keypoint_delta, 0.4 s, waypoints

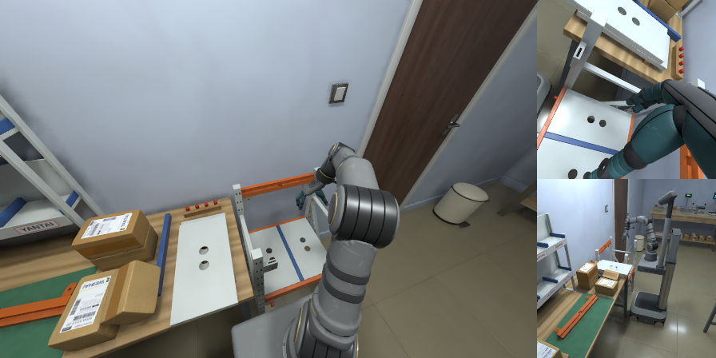R 168 500 461, 24 97 -8, -97 24 5, 81, tips 13 -10 103, 18 89 104, 3 89 105. Base. Camera 711, 0 63 78, 100 0 0

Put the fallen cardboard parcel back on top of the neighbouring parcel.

R489502475515482575526504527t500500500i500500500m500500500
